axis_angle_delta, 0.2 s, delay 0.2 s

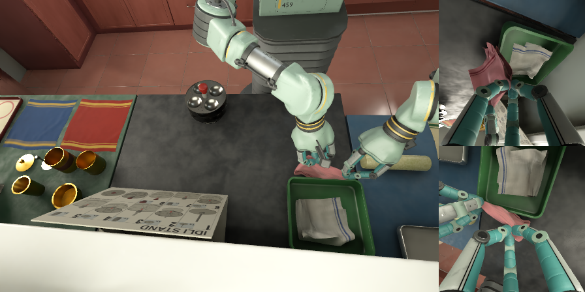R 635 22 152, 18 27 -94, -28 -90 -32, 0, tips 0 -9 147, 6 4 147, -7 -1 145. L 668 111 141, 32 -34 -88, 69 72 -3, 0, tips 0 6 147, 6 -8 148, -7 -2 148. Base. Camera 894 -147 751, -43 -14 -89, -9 99 -12

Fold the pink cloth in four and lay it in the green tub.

right position: 6.9 -0.3 -3.0; rotation: -0.01 -1.00 -0.01 17.1; gripper: 2.3; thumb: 0.0 2.2 -1.4; index: -2.7 -1.6 -2.1; middle: 2.5 -1.0 -2.0
left position: 5.6 0.2 -3.2; rotation: -0.02 -1.00 0.00 12.2; gripper: 3.0; thumb: 0.0 -2.2 -1.5; index: -2.9 2.1 -2.5; middle: 3.0 1.5 -2.4
base: 0.0 0.0 0.0
